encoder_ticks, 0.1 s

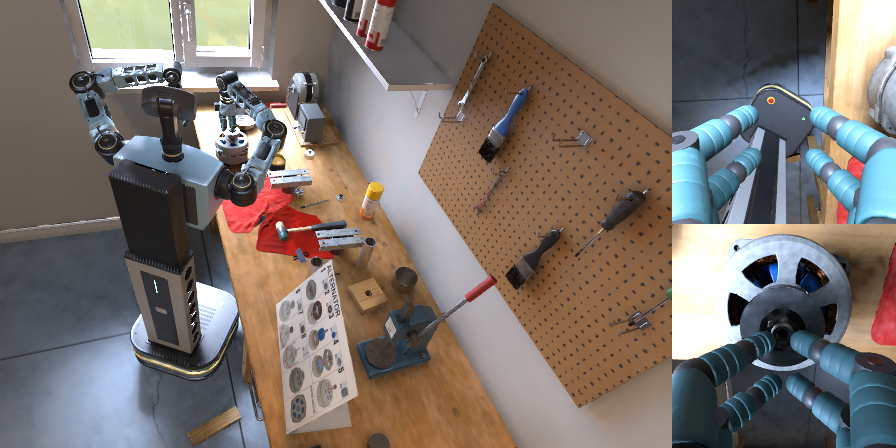R joints 100 8 -82 71 97 -102 -152, 496 8 165, 0 0 -100, -81 -59 0, 10, tips 18 -14 129, 19 13 129, -19 9 128, -19 -9 128. L joints 114 52 -88 114 -69 103 6, 397 181 200, 2 2 -100, 51 -86 0, 36, tips 19 26 131, 19 -26 131, -19 -26 131, -19 25 131. Torso joints 675. Base. Camera -919 -617 1281, 69 3 -72, 24 -95 19
3190,2143,1120,2859,3147,885,322,10,18,-14,129,19,13,129,-19,9,128,-19,-9,128,3348,2635,1050,3348,1267,3222,2114,36,19,26,131,19,-26,131,-19,-26,131,-19,25,131,675,0,0,2048

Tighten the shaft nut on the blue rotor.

3197,2124,1096,2807,3154,900,716,0,18,-11,129,19,9,128,-19,8,128,-19,-7,128,3349,2631,1050,3342,1268,3223,2113,36,19,26,131,19,-26,131,-19,-25,131,-19,25,130,674,0,0,2048
